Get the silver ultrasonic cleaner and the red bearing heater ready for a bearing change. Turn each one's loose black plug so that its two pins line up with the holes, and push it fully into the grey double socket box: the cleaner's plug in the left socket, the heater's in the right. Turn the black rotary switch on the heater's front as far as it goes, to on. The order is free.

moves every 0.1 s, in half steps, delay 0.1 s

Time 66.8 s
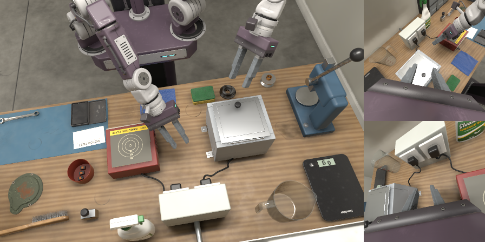C563 R486718342544580459410537476036e428622410 L533675373469582452440523577046e508608449

R468508538526500502500
R466506542529500504497
R452510564536502517500
R437516583542504534500
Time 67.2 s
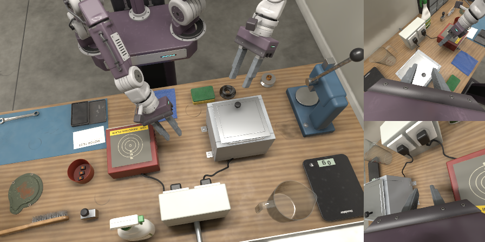C563 R478720352539589476408536485033e425620411 L533675373469582452440523577046e508608449

R427518591538504554497
R423520590527502571494
R420520584509500587500
R425520573494496592500
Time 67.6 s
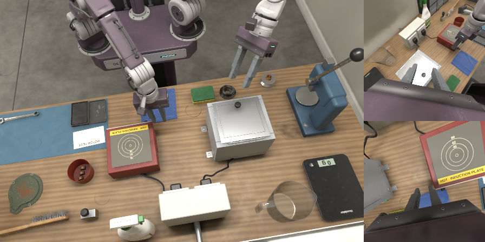C563 R464724369501600494400500491027e428620413 L533675373469582452440523576046e508608449

R443524553484492583500
R462534533483488563500
R479550516492490541500
R489556509501496523500
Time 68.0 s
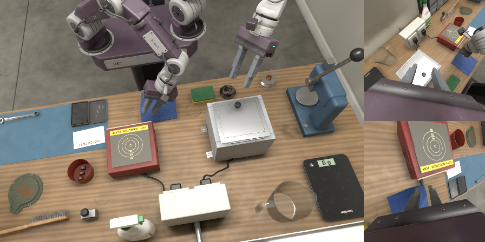C563 R454731379451585483415449488027e445629417 L534675373469582452440523576046e508608449

R494538503
R496518502501500501500
hold
hold
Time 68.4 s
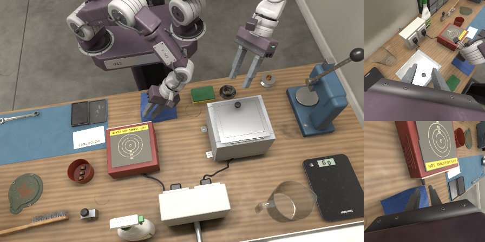C563 R453738379445582484419443487027e452638415 L533675373469582452440523576046e508608449

R500498503
hold
hold
R494504497
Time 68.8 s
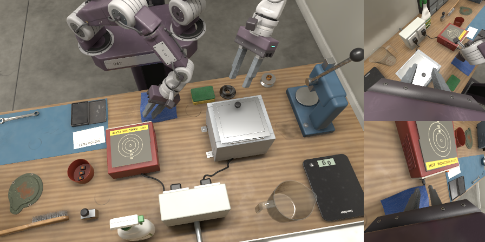C563 R453738379445582484419443487027e452638415 L534675373469582452440523576046e508608449

R488512492501498501497
R482522484
R478528477
R479524481
